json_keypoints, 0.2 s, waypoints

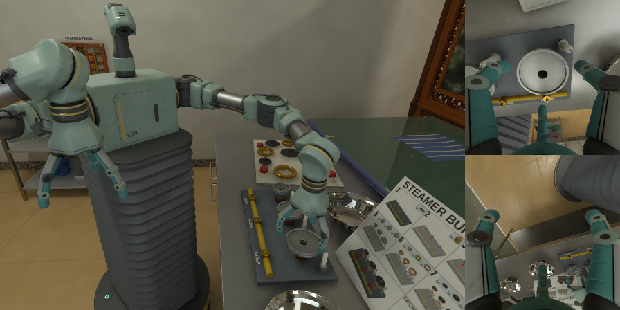R 367 -265 316, 0 0 -100, 0 100 0, 142, tips 0 -82 147, 71 41 147, -71 41 147. L 650 164 111, 0 0 -100, 95 -31 0, 113, tips 0 65 147, 56 -32 147, -56 -32 147. Base. Camera 919 -395 641, -63 63 -45, 70 72 2
{"right": {"points": [367.6, -265.7, 435.8, 367.3, -346.4, 315.6, 367.4, -184.3, 316.0], "thumb": [0.0, -81.8, 146.7], "index": [70.7, 40.8, 146.7], "middle": [-70.7, 40.8, 146.7]}, "left": {"points": [649.5, 164.4, 231.3, 713.3, 144.0, 111.4, 586.3, 184.9, 111.1], "thumb": [0.0, 64.9, 146.9], "index": [55.9, -31.9, 146.7], "middle": [-56.3, -32.3, 146.7]}, "base": [0.0, 0.0, 0.000]}

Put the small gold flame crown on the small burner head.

{"left": {"points": [641.6, 175.5, 251.9, 697.2, 157.5, 132.2, 587.0, 191.9, 131.5], "thumb": [0.0, 51.9, 146.9], "index": [45.9, -25.9, 146.7], "middle": [-46.3, -26.3, 146.7]}}
